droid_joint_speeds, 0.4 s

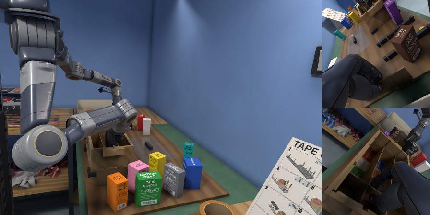R joints 76 33 -106 105 68 -71 -61, 318 -66 81, -2 9 -100, -4 100 9, 9, tips 15 34 125, 24 59 126, 7 59 126, -10 43 56, -22 41 52. L joints 62 64 -84 32 106 -93 -123, 437 451 72, 0 -7 -100, 0 100 -7, 0, tips 15 -38 125, 24 -53 126, 6 -53 126, -10 -40 66, -22 -38 59. Torso joints 670. Base. Camera 172 -905 462, 38 90 -22, 92 -38 8

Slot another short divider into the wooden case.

[-0.01, 0.00, 0.01, 0.01, 0.00, -0.01, 0.01, 0.85, 0.000, 0.000, 0.000, 0.000, 0.000, 0.000, 0.000, 0.000, 0.000, 0.000, -0.004, 0.006, 0.003, -0.005, 0.013, 0.01, 0.01, 0.00, 0.02, 0.00, 0.00, 0.01, 1.00, 0.002, -0.025, -0.009, -0.003, 0.010, -0.005, -0.002, 0.012, -0.007, 0.000, -0.001, -0.013, 0.002, -0.003, -0.008, 0.000, 0.000, 0.000, 0.000]
